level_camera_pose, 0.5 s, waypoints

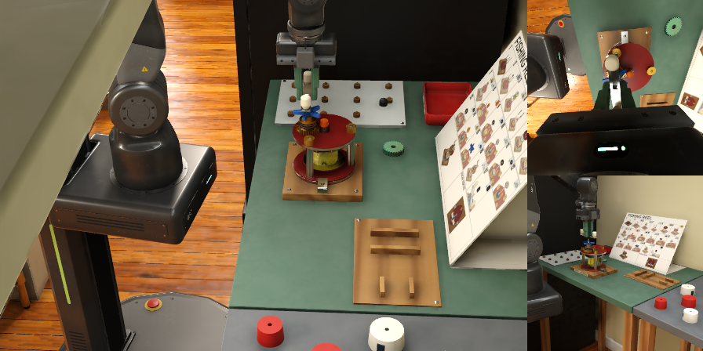R 49 855 1471, 0 100 0, 100 0 -9, 17. Base. Camera 1041, -2 58 81, 100 4 0
R512714618500600500600500491017 B500500500

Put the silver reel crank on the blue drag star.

R513714618500600500600500491000
